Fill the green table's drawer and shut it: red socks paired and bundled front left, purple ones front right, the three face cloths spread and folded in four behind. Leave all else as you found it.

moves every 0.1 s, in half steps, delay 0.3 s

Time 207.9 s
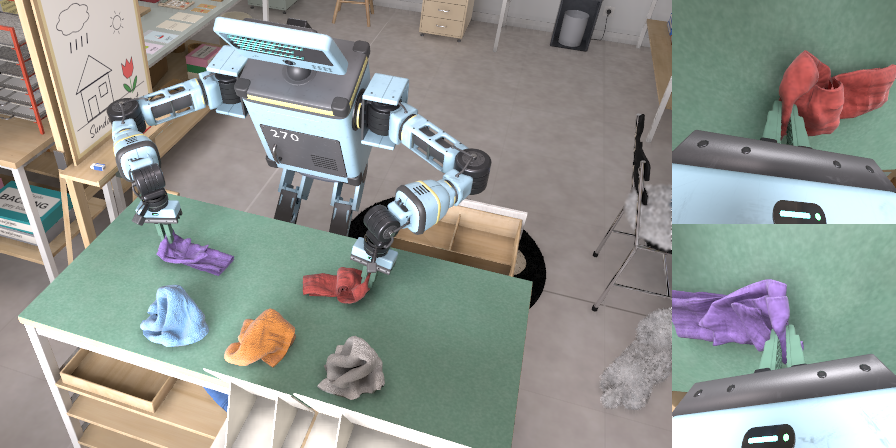C539 R392794592509600499401509512008e353736663 L534795555491600504408490539009e599730598

R523442499502506506500 L468442511
R527442499501506502500 L465442514
R530446500500506500500 L464444519500498500500
R532444502500506500500 L460444520
R532446506 L461446522500498500500
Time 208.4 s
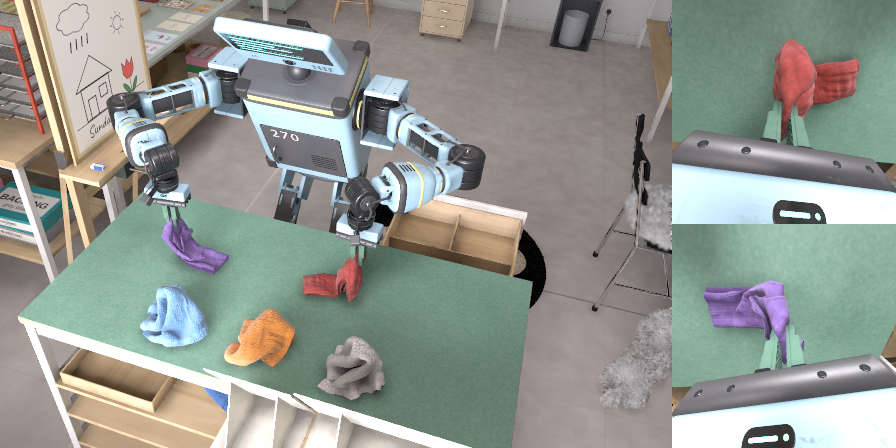C539 R398778591500600500402500518008e356728657 L526778557500600500408500539009e593723593

R532446508500504500500 L460448524500498500500
R530448509500506500500 L460450524500498500500
R529448511500506500500 L460448524500498500500e468468486
R530450515502506499500e510462492 L461450528500496500500
R528452520503506501500e509448497 L462452532500494500500
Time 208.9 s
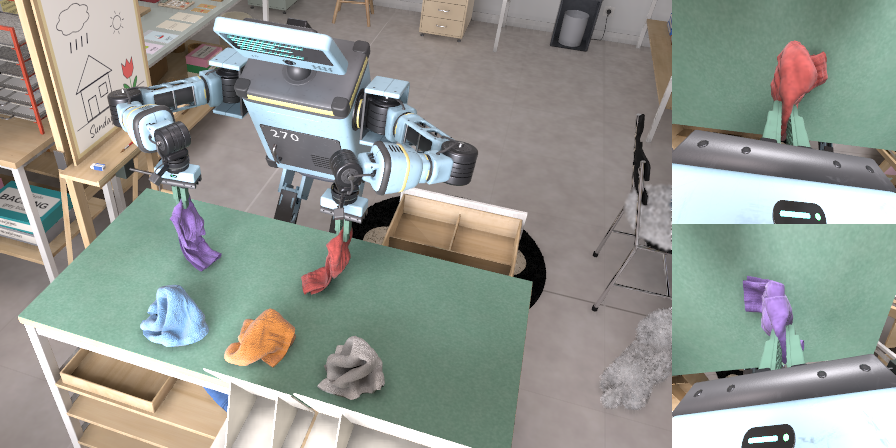C539 R406764592500600500402500522008e359721652 L516764562500600500407500537009e586718589

R530454526500506500500 L463454534500494500500
R529456530500506500500 L466456537500496500500
R522464526500504500500e505472503 L473464532500496500500
R515476520500504500500e501472508 L480476523
R508488512e503482503 L489488512
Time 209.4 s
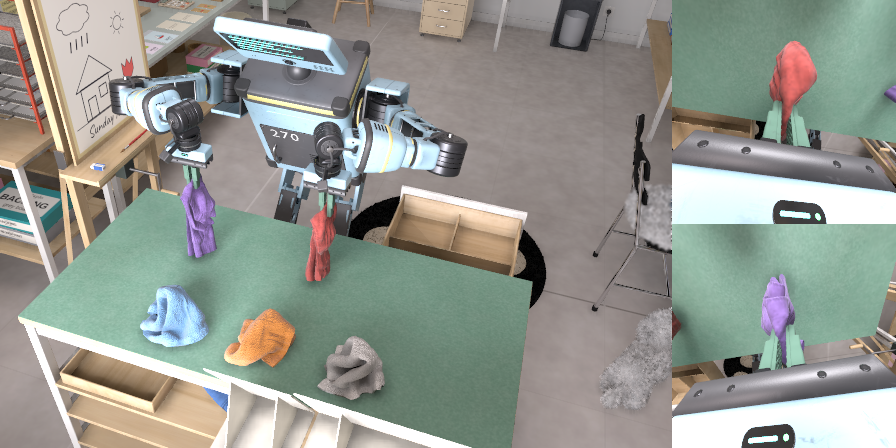C539 R415749597500600500404500528008e361711651 L504749571500600500406500533009e577710586

Re501494502
hold
hold
hold
hold
